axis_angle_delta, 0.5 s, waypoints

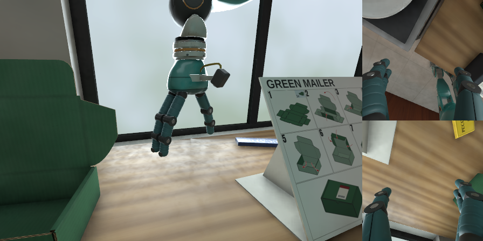R 386 -308 148, 0 0 -100, 4 100 0, 126, tips 0 -75 146, 12 73 147, -12 73 147. L 383 300 143, 0 0 -100, 0 -100 0, 126, tips 0 75 145, 12 -74 147, -12 -74 147. Base. Head -46 15. Camera 173 -67 268, 67 -69 -26, -72 -70 0

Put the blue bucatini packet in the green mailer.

right position: -0.3 -10.6 -0.4; rotation: 0.01 0.00 -1.00 34.0; gripper: 9.3; thumb: 0.0 1.8 0.0; index: 0.0 -2.2 0.0; middle: 0.0 -2.3 0.0
left position: 0.0 0.0 0.0; rotation: 0.57 -0.68 -0.47 0.2; gripper: 12.6; thumb: 0.0 -0.1 0.0; index: 0.0 0.1 0.0; middle: 0.0 0.0 0.0
base: 0.0 0.0 0.0
